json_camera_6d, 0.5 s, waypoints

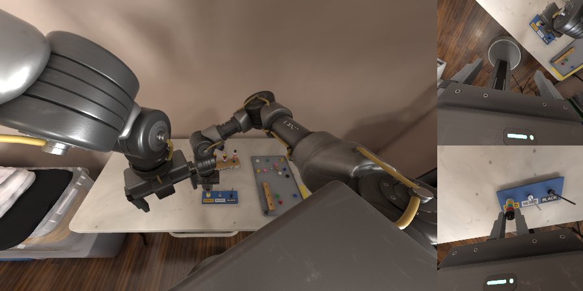R -52 203 711, 0 68 73, 100 -2 2, 20. L -117 121 365, 0 68 73, 88 -35 32, 110. Base. Camera 779, 0 -68 -73
{"right": {"position": [-0.052, 0.203, 0.711], "rotation": [-0.023, -0.732, 0.681, 1.000, -0.016, 0.016], "gripper": 0.020}, "left": {"position": [-0.117, 0.121, 0.365], "rotation": [-0.473, -0.645, 0.600, 0.881, -0.346, 0.322], "gripper": 0.110}, "base": [0.000, 0.000, 0.000]}

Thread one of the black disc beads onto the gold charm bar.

{"right": {"position": [-0.052, 0.206, 0.715], "rotation": [-0.022, -0.733, 0.680, 1.000, -0.015, 0.016], "gripper": 0.032}, "left": {"position": [-0.117, 0.121, 0.365], "rotation": [-0.473, -0.645, 0.600, 0.881, -0.346, 0.322], "gripper": 0.110}, "base": [0.000, 0.000, 0.000]}
